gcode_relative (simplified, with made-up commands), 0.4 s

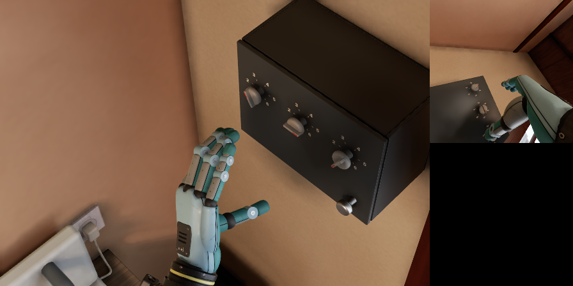R 641 -421 1235, -35 -94 0, 55 -21 81, 96, tips 15 -12 123, 21 106 124, 4 106 125, -13 107 122, -28 104 102. Camera 395 62 2014, 31 -52 -80, -90 -43 -6

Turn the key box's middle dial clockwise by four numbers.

M2
